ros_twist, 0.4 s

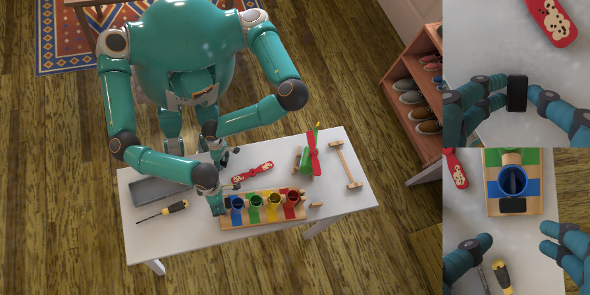R 545 4 183, 2 20 -98, 100 -9 0, 48, tips 0 -33 145, 12 32 147, -12 32 146. L 354 71 30, 12 19 -97, 87 -49 2, 18, tips 0 19 145, 12 -16 147, -12 -17 147. Base. Camera 853 -122 1238, -42 15 -90, 23 97 6

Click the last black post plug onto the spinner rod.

right_twist: {linear: {x: 0.000, y: 0.000, z: 0.000}, angular: {x: 0.00, y: 0.00, z: 0.00}}
right_gripper: {position: 0.048}
right_thumb: {thumb_x: 0.000, thumb_y: 0.000, thumb_z: 0.000}
right_index: {index_x: 0.000, index_y: 0.000, index_z: 0.000}
right_middle: {middle_x: 0.000, middle_y: 0.000, middle_z: 0.000}
left_twist: {linear: {x: 0.002, y: 0.001, z: 0.013}, angular: {x: 0.00, y: 0.00, z: 0.00}}
left_gripper: {position: 0.000}
left_thumb: {thumb_x: 0.000, thumb_y: -0.065, thumb_z: -0.039}
left_index: {index_x: 0.000, index_y: 0.052, index_z: -0.024}
left_middle: {middle_x: 0.000, middle_y: 0.056, middle_z: -0.027}
cmd_vel: {linear: {x: 0.000, y: 0.000}, angular: {z: 0.000}}
